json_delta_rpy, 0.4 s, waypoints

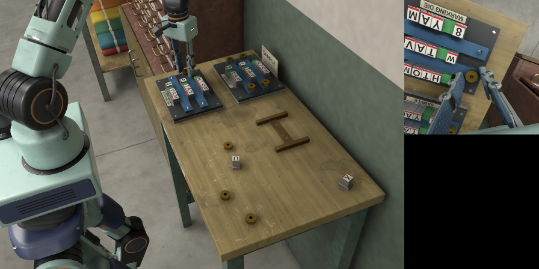R 440 369 912, -1 0 -100, -56 83 0, 34. Base. Camera 182 -706 1622, 19 71 -68, 94 -34 -9

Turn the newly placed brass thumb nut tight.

{"arm": {"position": {"x": -0.1, "y": -0.3, "z": -0.1}, "rotation": {"roll": 0.7, "pitch": 0.0, "yaw": 48.4}}, "base": {"forward": -0.5, "left": 0.4, "turn_left": 0.0}}
